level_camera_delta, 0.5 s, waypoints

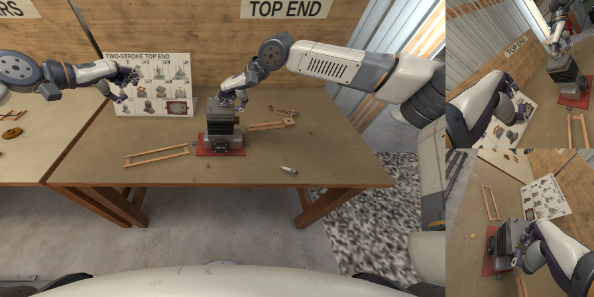R 29 344 460, 0 100 0, -88 0 47, 10, tips 17 29 106, 18 65 107, 6 44 74, -10 40 66, -22 39 60. L -280 274 454, 36 87 35, -61 50 -61, 20, tips 17 -22 106, 17 -71 108, 6 -43 74, -10 -40 66, -21 -39 59. Base. Head 0 50. Camera 566, 0 77 64, 100 0 0

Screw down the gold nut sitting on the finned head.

R498505499499399500493t500505500i500495500m500500500r500500499l500500500 L500500500500501500501t501501500i499499500m500500500r500500500l500500500 B500500500 E495499
